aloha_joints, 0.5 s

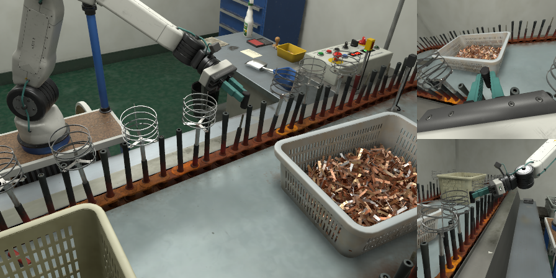R joints -54 15 108 -101 34 117, 748 467 367, 88 29 -37, 32 -95 2, 17. Camera 1458 -124 869, -67 45 -59, 54 84 3
[-0.941, 0.267, 1.884, -1.767, 0.588, 2.041, 0.16]

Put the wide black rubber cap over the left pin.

[-0.934, 0.279, 1.902, -1.850, 0.581, 2.081, 0.12]
